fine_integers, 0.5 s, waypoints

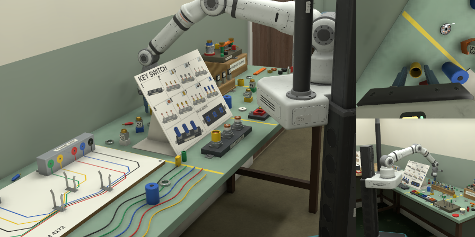R 492 537 23, -1 -1 -100, 3 -100 1, 45. Base. Camera -1386 771 683, 92 -16 -35, -20 -98 -6
49219,53677,2312,31343,503,-105,4516,0,0,0

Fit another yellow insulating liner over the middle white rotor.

49178,53683,2339,31374,510,-42,2538,-32,0,0
